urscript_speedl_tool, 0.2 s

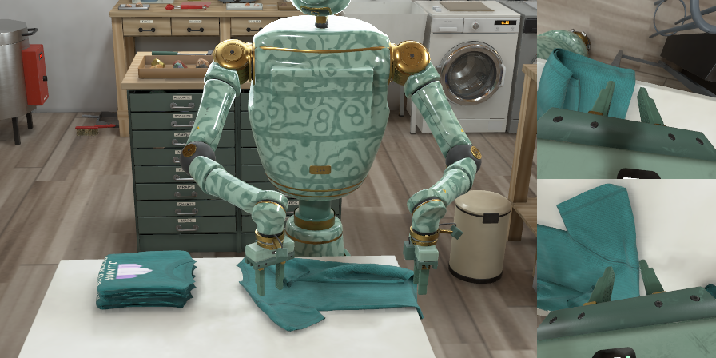R 9 959 1625, 0 100 0, -85 1 -53, 42. L 378 964 1648, 1 100 0, 4 0 -100, 39. Base. Camera 1803, 0 38 92, 100 -1 0

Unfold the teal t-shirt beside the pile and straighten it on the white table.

speedl(in_tool([-0.051, -0.095, -0.028, -0.01, 0.01, -0.07]), a=5) # right
rq_move(157) # right
speedl(in_tool([-0.026, -0.078, -0.017, -0.01, 0.00, 0.06]), a=5) # left
rq_move(168) # left
set_base([0.000, 0.000, 0.00])
